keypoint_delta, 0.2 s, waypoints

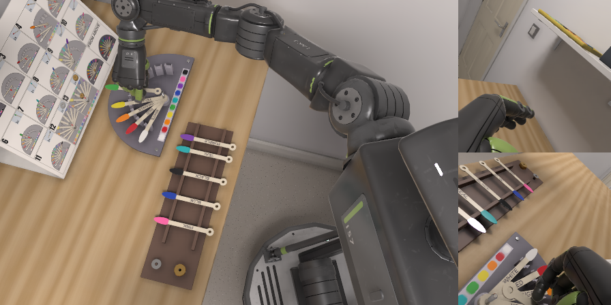R -222 969 554, 1 100 -1, -15 -1 -99, 0, tips 17 35 106, 19 56 107, 7 45 63, -10 42 56, -22 42 51. L -168 624 -102, -80 35 48, 51 -3 86, 96, tips 15 12 123, 21 -106 124, 4 -106 125, -13 -107 122, -28 -104 102. Base. Camera 1035, -1 93 37, 100 1 0

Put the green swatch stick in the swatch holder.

R499504499500499499501500508t501508496i501493496m500500500r500500500l500500500 L500500500 B500500500
